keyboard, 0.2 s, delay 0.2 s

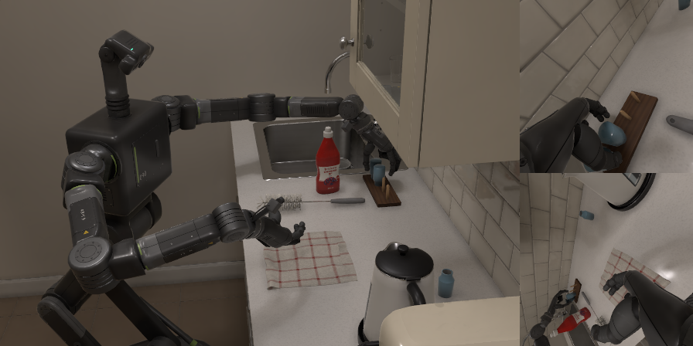R 40 774 1321, 35 0 94, 54 82 -20, 64, tips 15 7 124, 23 86 126, 6 86 125, -10 40 66, -22 39 59. L 348 895 1793, 0 100 0, -91 0 42, 64, tips 15 -7 124, 24 -86 126, 6 -87 126, -10 -41 65, -22 -39 59. Base. Camera 1875, -2 45 90, 100 4 0

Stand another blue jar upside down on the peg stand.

R> x1 L> a14 r30 s19 k4 q2 j4
